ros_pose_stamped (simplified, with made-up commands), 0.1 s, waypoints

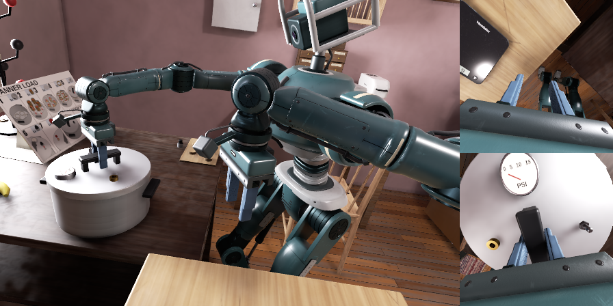R 622 -127 169, -1 0 -100, 34 -94 0, 30. L 397 297 285, -1 0 -100, 0 -100 0, 48. Base. Camera 610 652 588, -41 -80 -44, -91 40 12
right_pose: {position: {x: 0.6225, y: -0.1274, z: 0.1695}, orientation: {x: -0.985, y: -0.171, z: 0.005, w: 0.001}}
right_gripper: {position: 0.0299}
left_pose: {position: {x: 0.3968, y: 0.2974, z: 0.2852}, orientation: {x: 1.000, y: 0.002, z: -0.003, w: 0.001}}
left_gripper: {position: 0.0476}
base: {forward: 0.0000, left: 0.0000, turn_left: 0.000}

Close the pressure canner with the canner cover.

right_pose: {position: {x: 0.6220, y: -0.1265, z: 0.1603}, orientation: {x: -0.985, y: -0.171, z: 0.004, w: 0.001}}
right_gripper: {position: 0.0191}
left_pose: {position: {x: 0.3962, y: 0.2976, z: 0.2851}, orientation: {x: 1.000, y: 0.002, z: -0.002, w: 0.001}}
